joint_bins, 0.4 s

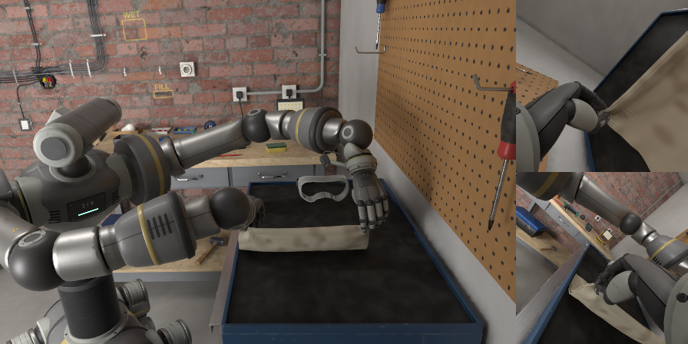R joints 121 -3 -81 63 142 -72 -71, 564 232 97, -21 32 -92, -61 69 38, 0, tips 14 39 101, 17 49 105, 4 47 104, -10 43 102, -23 45 92. L joints -29 122 55 64 133 -61 -53, 751 417 97, 11 7 -99, -70 72 -3, 0, tips 14 -38 101, 18 -49 105, 3 -46 104, -11 -42 102, -23 -44 92. Torso joints 147. Camera 1143 -222 508, -71 61 -36, 67 74 -5

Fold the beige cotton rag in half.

110 137 129 111 123 108 105 0 128 128 128 128 128 128 128 128 128 128 128 128 128 128 128 108 153 123 123 122 153 139 0 128 128 128 128 128 128 128 128 128 128 128 128 128 128 128 128
